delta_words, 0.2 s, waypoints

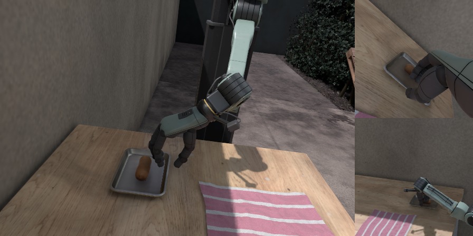R 26 423 610, -11 99 -1, -99 -11 -8, 27, tips 20 33 149, 27 79 150, 5 79 150, -16 79 145. Camera 480, 5 43 90, 99 -11 0

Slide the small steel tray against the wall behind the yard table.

R left 2 down 23 tipaway 0 close 7t500504500i500496500m500495500r500495500
